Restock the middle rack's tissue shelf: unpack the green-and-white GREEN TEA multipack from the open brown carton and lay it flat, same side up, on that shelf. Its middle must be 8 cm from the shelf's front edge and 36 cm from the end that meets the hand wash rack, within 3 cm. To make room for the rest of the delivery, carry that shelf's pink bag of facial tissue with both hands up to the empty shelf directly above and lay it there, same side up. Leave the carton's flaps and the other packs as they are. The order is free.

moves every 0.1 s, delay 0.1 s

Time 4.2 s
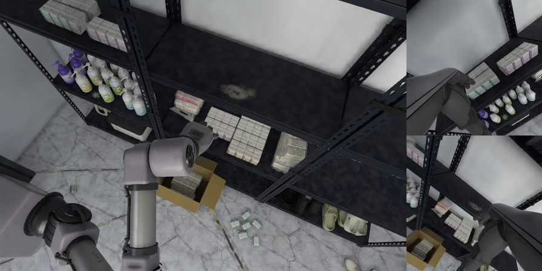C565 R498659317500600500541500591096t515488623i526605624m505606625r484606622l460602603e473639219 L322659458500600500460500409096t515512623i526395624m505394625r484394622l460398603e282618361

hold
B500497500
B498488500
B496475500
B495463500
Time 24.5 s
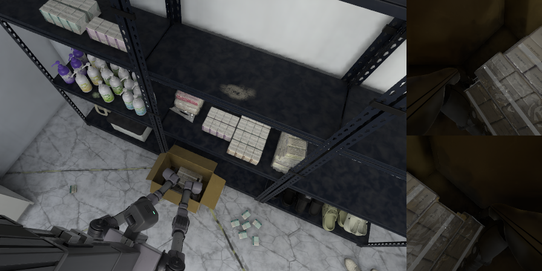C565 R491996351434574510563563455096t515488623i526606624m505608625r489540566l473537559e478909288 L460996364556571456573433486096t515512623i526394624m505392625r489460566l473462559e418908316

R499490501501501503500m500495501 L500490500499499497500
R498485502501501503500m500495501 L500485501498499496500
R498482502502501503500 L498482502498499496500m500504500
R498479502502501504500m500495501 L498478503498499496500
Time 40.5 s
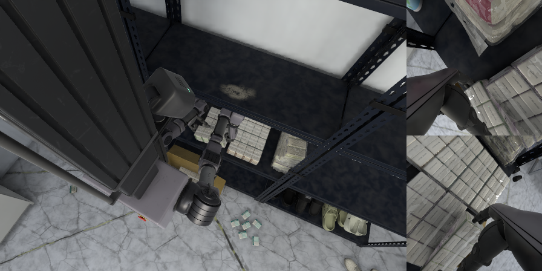C565 R542833413433573513562565457096t515488623i525596627m505606625r489540566l473537559e518771346 L510847427561565455569428489096t515512623i526395624m505393626r489460566l473462559e458772378

Ri500499500
L501500500
hold
hold
R499499500 L498499501
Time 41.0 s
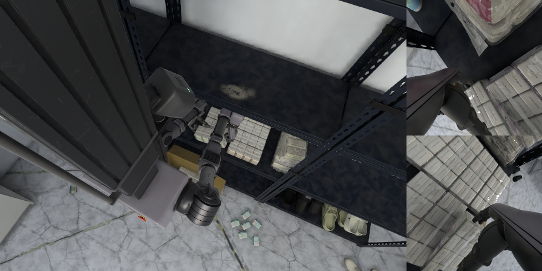C565 R542833413433573513562565457096t515488623i525597626m505606625r489540566l473537559e518771346 L510847427561565455569428489096t515512623i526395624m505393625r489460566l473462559e458772378

R499498500i500497501 L496498502m500502500
R500497500 L492495504i500496498
R501497501 L490492506499500500500i500497499
R501496502 L488485509498500499500i500499500
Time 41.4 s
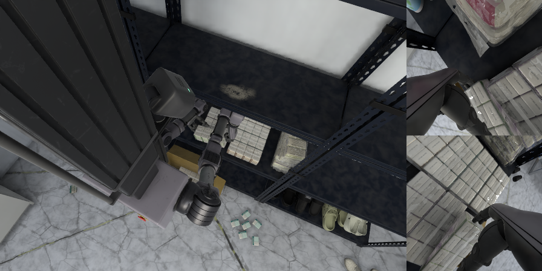C565 R542833413433573513562565457096t515488623i525597627m505606625r489540566l473537559e517772346 L508846428561565455568428489096t515512623i526395624m505394625r489460566l473462559e457773377

R502494504i501505499 L489478512497499499500m500500499
R503491507502500500500i501509498 L491472514498500498500m500499500
R504487510504501500500i501510498 L495467517500500497500
R504480514508502500500 L501464519504501496500
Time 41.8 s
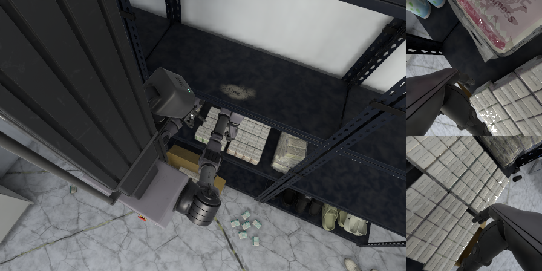C565 R542830414433572514562566458096t515488623i525600626m505606625r489540566l473537559e518770347 L504837433563563454567427492096t515512623i526394624m505395625r489460566l473462559e454774379

R505475518511503500500 L505464522507502495500
R505472520514503501500 L508466522510502494500
R505472521515503501500 L509468523513502493500
R504475519516502500500 L509473520514502493500
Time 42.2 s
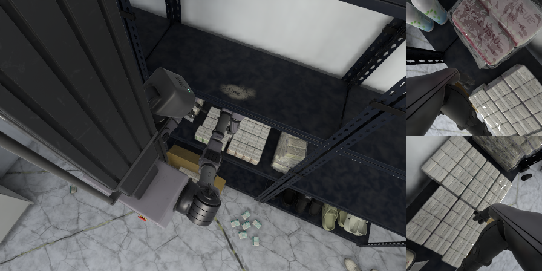C565 R544819423433568529560573468096t515488623i526604625m505606625r489540566l473537559e518771347 L506820443567563460561423481096t515512623i526394624m505394625r489460566l473462559e455772382

R503480516516502499500 L508478517514502492500
R502484514515501498500 L506483514514502492500
R502487512515501498500 L504486512514502492500
R502489512515501497500 L504488511515502492500
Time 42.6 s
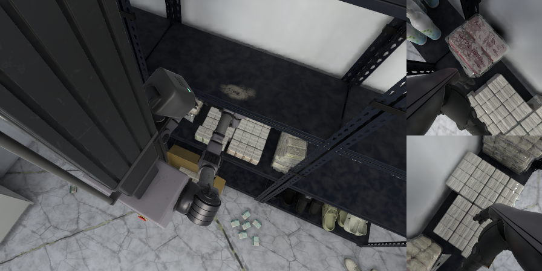C565 R545811430434562543560577481096t515488623i526604625m505606625r489540566l473537559e517773345 L508812450572563470553423465096t515512623i526394624m505394625r489460566l473462559e454773380

R502491510514501497500 L504489510514501492500
R501492510513500498500 L504491510513501493500
R501493509511500498500 L504492509511501494500
R501495506508500498500 L503495506508501495500
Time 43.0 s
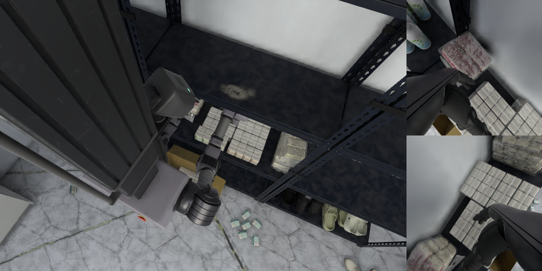C565 R546807435436554556563578497096t515488623i526604625m505606625r489540566l473537559e515776342 L510807455577560480544427448096t515512623i526394624m505394625r489460566l473462559e453777376

R500497504505500499500 L501497504505500496500
L500499503
hold
hold
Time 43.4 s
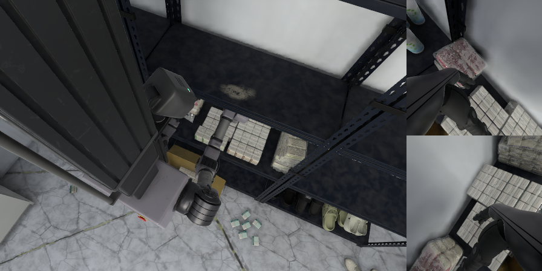C565 R546805437437550560564577503096t515488623i526604625m505606625r489540566l473537559e514777340 L511806457580558485540429442096t515512623i526394624m505394625r489460566l473462559e452778374

hold
B500501501
B505506510
L500500500 B513515525
B518522535
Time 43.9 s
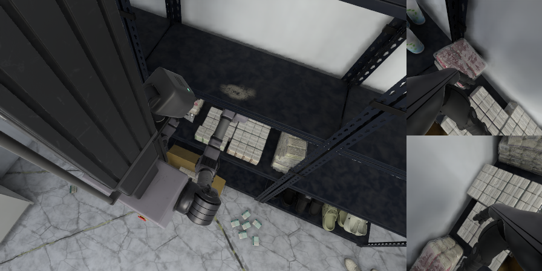C565 R545805438437550559564577504096t515488623i526604625m505606625r489540566l473537559e513777342 L510806458581557485540429443096t515512623i526394624m505394625r489460566l473462559e451778375

R497499505501500500500 B516520530
B508511516
hold
hold
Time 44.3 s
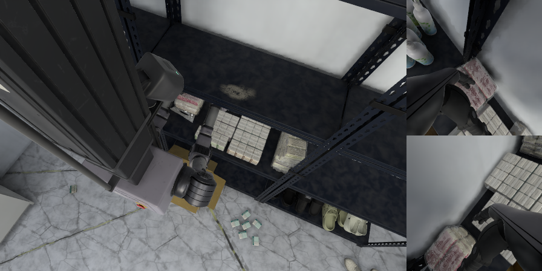C565 R529805456432550554564577510096t515488623i526604625m505606625r489540566l473537559e506777355 L492805472581558492545429446096t515512623i526394624m505394625r489460566l473462559e441778384

hold
hold
hold
hold
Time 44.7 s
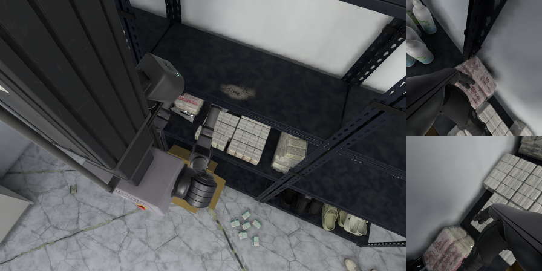C565 R530805454432550554564576509096t515488623i526604625m505606625r489540566l473537559e506777355 L493806471581557492545429446096t515512623i526394624m505394625r489460566l473462559e442778383

hold
hold
R496501503501499502500 L496502503501499502500
R491502507501498504500 L491504507503498504500
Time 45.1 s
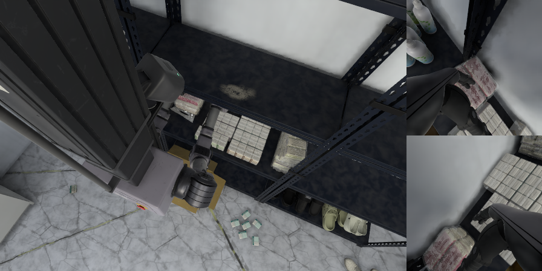C565 R530805454432550554564577509096t515488623i526604625m505606625r489540566l473537559e506777355 L493806471581558492545429446096t515512623i526394624m505394625r489460566l473462559e442778383

R484503514502497507500 L483506514505496506500
R477504519504496510500 L477509519507495509500
R474506521504495510500 L474510521508494510500
R474506519503496509500 L475510519507494510500
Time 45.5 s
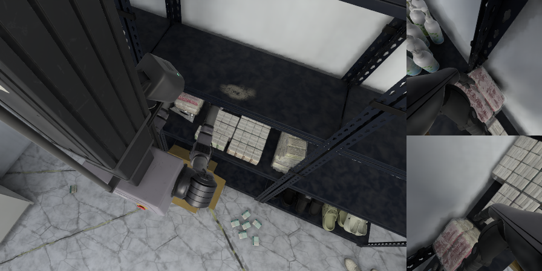C565 R522806460424539552554583516096t515488623i526604625m505606625r489540566l473537559e507775357 L485809477575566502555439443096t515512623i526394624m505394625r489460566l473462559e440778384

R478507516502498506500 L479511516505495508500
R482511512502499503500 L484513513504496506500
R489517509 L490518509
R496522506 L496523505501499502500
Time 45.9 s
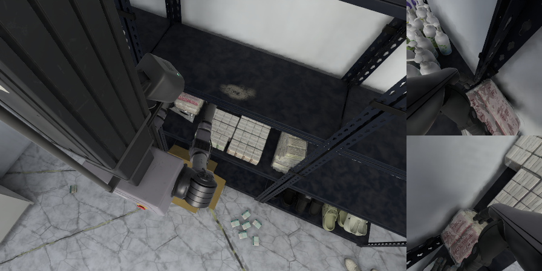C565 R512810466420531551546586520096t515488623i526604625m505606625r489540566l473537559e506772361 L476814484567573511565449443096t515512623i526394624m505394625r489460566l473462559e438779386

R501524504 L501525504
R501525504 L503525503
R497521504 L504520501
R494514505 L505514499
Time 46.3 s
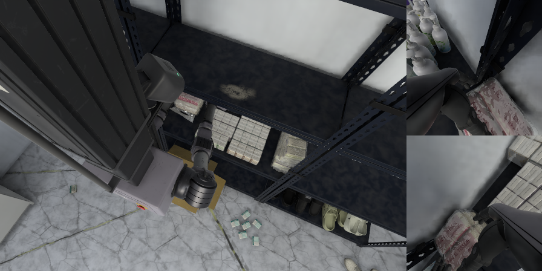C565 R512820468420531551546586520096t515488623i526604625m505606625r489540566l473537559e508770363 L477825486566574511566450443096t515512623i526394624m505394625r489460566l473462559e437779387

R490507506 L508507498
R489502506 L510502497
R489500506 L510500496
R491500504 L509500495
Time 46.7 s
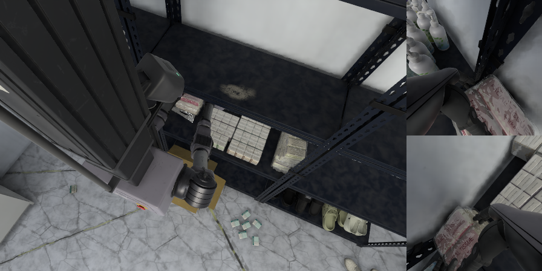C565 R508823471420531551547586520096t515488623i526604625m505606625r489540566l473537559e507767365 L480827485566574512566450443096t515512623i526394624m505393625r489460566l473462559e438778387

R492500503 L509501496r500501500
R493500502i500501499 L508501497i500502501
R495500502 Li500504501
Ri500501500m500497501 Lm500504501
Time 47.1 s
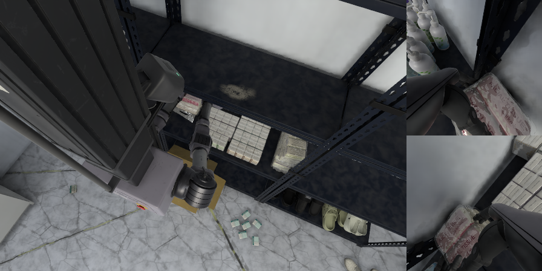C565 R506823472420533551548586519096t515488623i526605625m505608625r489540566l473537559e506766366 L481827484565575512566451443096t515512623i526391623m505391624r489460567l473462559e440778386

Li500505502m500505501
R496500501500499502500i500502499 Lm500505501
Lm500505501r500500499
Rm500496501
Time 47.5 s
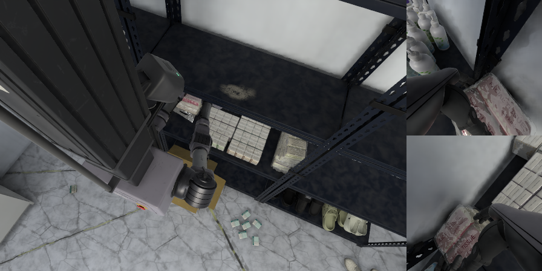C565 R506823472420533551548586519096t515488623i526607624m505608625r489540566l473537559e506765366 L481827484565575512567451444096t515512623i526393624m505392625r489460567l473462559e440778386

Lm500505501
Ri500499501 Lm500506501
R497499500m500496502 L505500497m500506502
R497497500m500495502 L505498497i500504502
R497494499i500498501 L505496496m500506502
R497490498 L506492496
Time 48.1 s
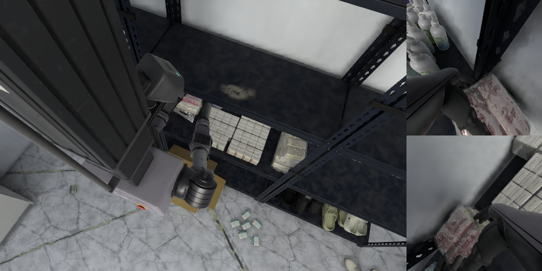C565 R507822472420533551548586519096t515488623i526607624m505608625r489540566l473537559e506766366 L481826484565575512567451444096t515512623i526393624m505392625r489460566l473462559e440778386

R500488496m500493501 L508489494498501498500i499505502
R505486495500500501500i500497501 L512486493497502497500m500507501
R511486494499500501500m500490502 L516486492496503496500
R517488492497500500500m500490502 L522486490494503494500i499506502
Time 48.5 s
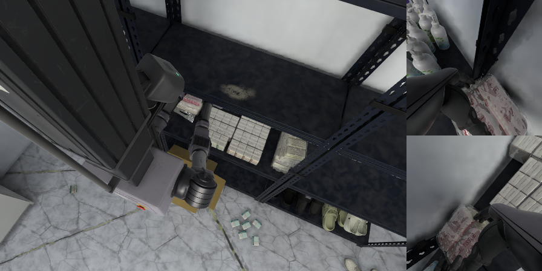C565 R508818470421534551548586518096t515488623i526607624m505610625r489540566l473537559e505768364 L483823482566574510565449444096t515512623i526393624m505392626r489460566l473462559e441778385

R523491490496500500500i500497501m500489502 L528489488491504493500
R529493488495501500500m500489502 L534491486490505493500m500508501
R533495487495501499500m500488502 L537492485489505493500
R536495486494501499500 L540494483488504493500
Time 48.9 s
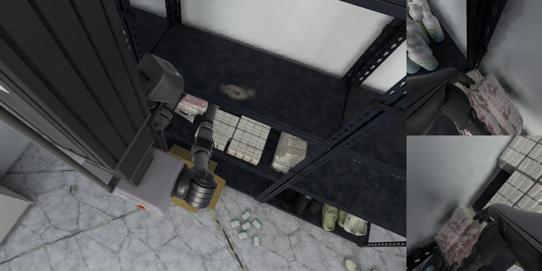C565 R519815465422539550550586512096t515488623i526606624m505609625r489540566l473537559e509770362 L493818477572569499559439447096t515512623i526394624m505393625r489460566l473462559e445774387

R535497486494501499500m500488502 L539495484489504493500
R531497488495501499500 L535495486490504494500
R524498491496500500500 L529496488492503495500
R515498495498500500500m500489501 L521497491494502496500
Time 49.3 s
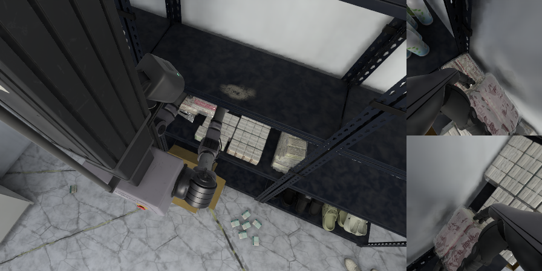C565 R534815459425546548553584502096t515488623i526605624m505607625r489540566l473537559e518769362 L508816471577562486551427454096t515512623i526394624m505393625r489460566l473462559e450767390

R507498498499500501500 L514498494
R500499499i500497500m500489501 Lm500508501
Lm500508500
R497499502i500497501
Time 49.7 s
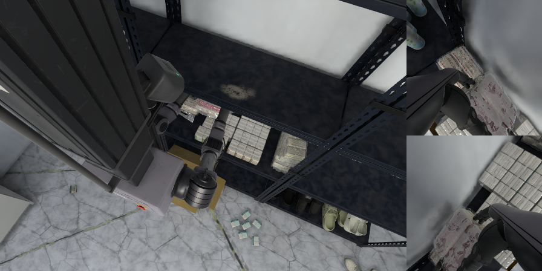C565 R540815457426548547554584499096t515488623i526604624m505606625r489540566l473537559e521768362 L513815469578560482549424457096t515512623i526394624m505394625r489460566l473462559e452764392

Ri500496501m500490502
Ri499494502
Ri499493502 B497500500
Ri499493502m500491502 Lm500507502 B490500500
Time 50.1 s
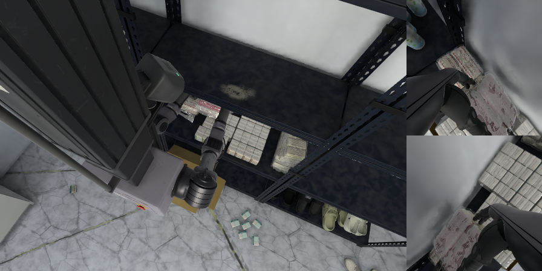C565 R540815457426548547554584499096t515488623i526603625m505605625r489540566l473537559e521768362 L513815469578560482548424457096t515512623i526394624m505394624r489460566l473462559e452764392

Ri499493502m500492502 B480500500
B470500500
Ri499494501m500493501 B461500500
Ri499494501m500493501 B453500500
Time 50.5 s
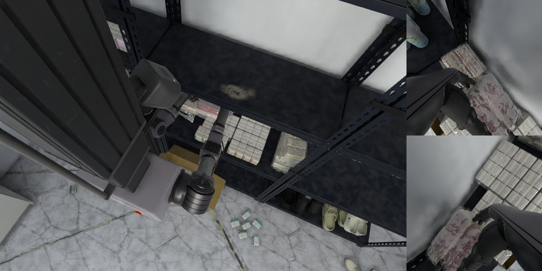C565 R537814450426548547554584499096t515488623i525600626m505605626r489540566l473537559e518768355 L510815462578560482548424457096t515512623i526394624m505393625r489460566l473462559e449764385

B446500500
Rm500494500 Lm500509502 B440500500
Ri499494501m500495500 B435500500
B432500500
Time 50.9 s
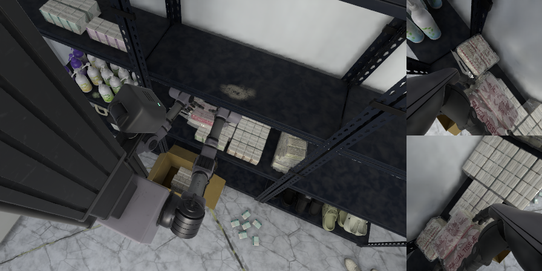C565 R528814430426548547554584499096t515488623i525599626m505604626r489540566l473537559e509768335 L501815442578560482549424457096t515512623i526394624m505393625r489460566l473462559e440764364

Ri499493502m500496501 B431500500
Lm500510502 B429500500
Ri499492502m500496501 B429500500
Lm500510501 B431500500
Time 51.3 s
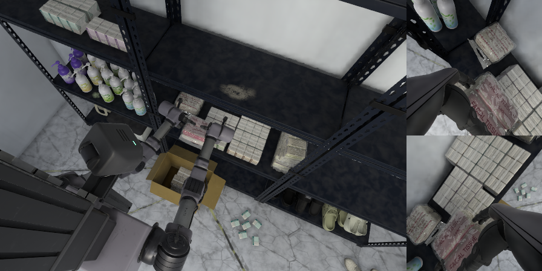C565 R516814403426548547554584499096t515488623i525599626m505605625r489540566l473537559e497768308 L489815415578560482549424457096t515512623i526394624m505393625r489460566l473462559e429764338

Ri499493501m500496501 B435500500
Ri499494501 B439500500
Li500504501 B445500501
B451500501
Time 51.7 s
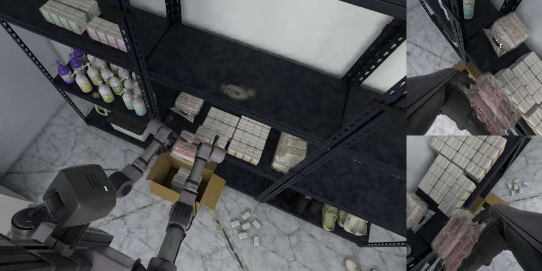C565 R505815377426548547554584499096t515488623i525599626m505606626r489540566l473537559e486768283 L478816389578560482549424457096t515512623i526395625m505394625r489460566l473462559e417764312

B460500500
Li500503501 B469500500
Rm500496500 B478500500
B488500500
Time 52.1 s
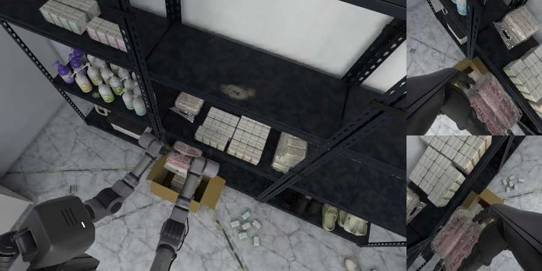C565 R497815361426548547554584499096t515488623i525599626m505606626r489540566l473537559e479768266 L470816373578560482549424458096t515512623i526395624m505394625r489460566l473462559e410764296

hold
Lm500508501
hold
hold
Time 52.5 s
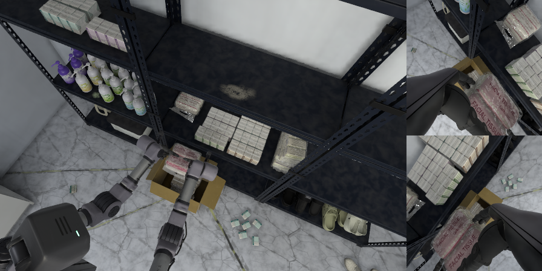C565 R496815359426548547554584499096t515488623i525599626m505606625r489540566l473537559e477768263 L469815371578560482549424457096t515512623i526394624m505394625r489460566l473462559e409764293

Rm500496501
R496499502501499501500
hold
hold
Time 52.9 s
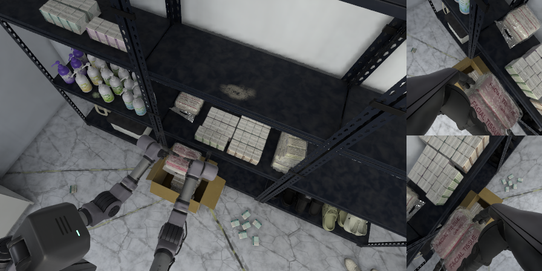C565 R496815359426548547554584499096t515488623i525599626m505606625r489540566l473537559e477768264 L469815371578560482549424457096t515512623i526394624m505394625r489460566l473462559e409764293

R496498502 L504498499
R497493503 L505493501
R499486505 L505486502i499505501
R501475509502499501500m500496502 L507475505500501498500
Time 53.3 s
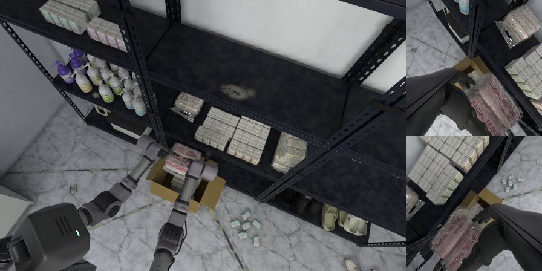C565 R496814359426548546554584499096t515488623i525599626m505607625r489540566l473537559e477768264 L469815371578560482549424457096t515512623i526394624m505393625r489460566l473462559e409764294

R502466511503499501500 L509465508501501497500i499506501m500509501
R503456514504499501500 L511456511502500497500i499506502
R504450515 L512451511502500498500i499508502
R505446515503499501500 L512447512502501498500i499509503
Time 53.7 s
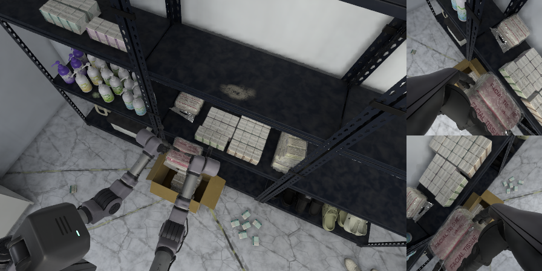C565 R498801362426548548555584501096t515488623i525599626m505608626r489540566l473537559e479764267 L471802374579559484548424456096t515512623i526396624m505394625r489460566l473462559e410760296

R505446515504499501500 L512446512502501497500i499509502
R503446514504499501500m500494500 L511446510502501497500i499509502
R502446512 L510447507i499509502
R502444509503499501500 L509445505502501498500m500507501
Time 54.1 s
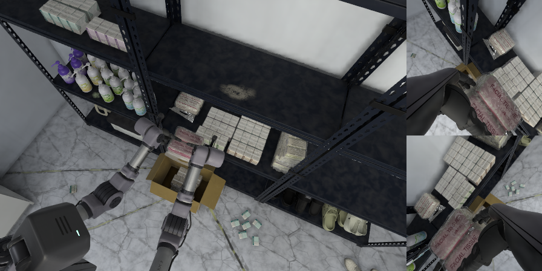C565 R501780367426546549555583504096t515488623i525599626m505607626r489540566l473537559e482755272 L474781380580559486547425453096t515512623i525399626m505395625r489460566l473462559e413750301

R501445507 L508445503502501497500i499509502m500506501
R500446505502498502500 L507446500502501497500
R499444505502498502500 L506444500502501497500m500505501
R500444504m500494501 L507444501502501498500
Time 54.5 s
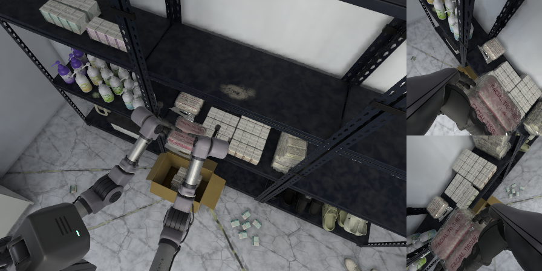C565 R503758370426546550555583506096t515488623i525599626m505607625r489540566l473537559e485744277 L476759382581558488546426451096t515512623i525400626m505396625r489460566l473462559e416740305

R499444504502499501500i499493501 L506445500502501498500m500504501
R499444504503499501500 L506445499502502498500
R499445503 L506446499502502497500m500504501
R498444501503498501500i499493502 L505445498502501497500m500504501
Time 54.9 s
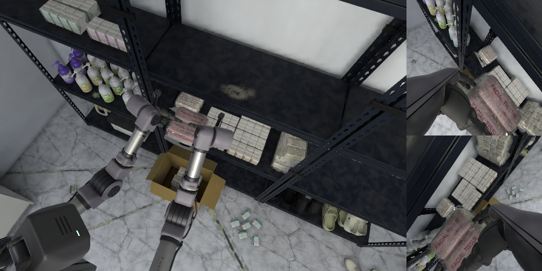C565 R504735371426545551556583508096t515488623i525599626m505607625r489540566l473537559e488730281 L477736383581558490545427448096t515512623i525400626m505395625r489460566l473462559e417728308

R497444499504498501500i499493502 L504445497502501498500m500503501
R496444498505499501500 L504444495502501498500
R496446497505499500500 L503446494502501497500
R496446496505498500500m500494502 L503445493502501497500
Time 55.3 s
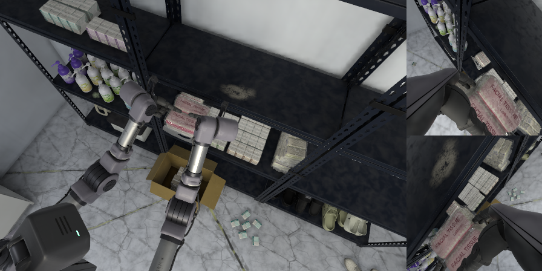C565 R504713370426543552556582511096t515488623i525599626m505607625r489540566l473537559e489715282 L477714382582557492545429446096t515512623i525400626m505395626r489460566l473462559e417712310

R496447496505498500500i499494501 L503446493502501498500m500503501
R496451497505499500500 L503450494503501498500
R496458497505499500500i499495501m500493501 L503458495
R496469498 L503469495501502498500m500503500
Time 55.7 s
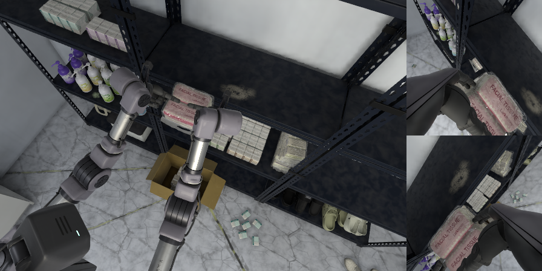C565 R504692368427541554557580516096t515488623i525599626m505607626r489540566l473537559e490700281 L477693380583556495544430443096t515512623i525400626m505394626r489460566l473462559e416695309

R496479500503499501500 L503479497
R496489501i500495501m500494501 L503490498
L503495498
Ri500496501
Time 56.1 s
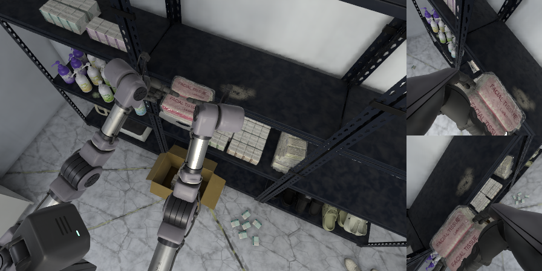C565 R504682367427540555558580518096t515488623i525599626m505606625r489540566l473537559e490693280 L477683380583556495543430442096t515512623i525399626m505394625r489460566l473462559e414683306

hold
Lm500502501 B501500500
B507500500
B519500500
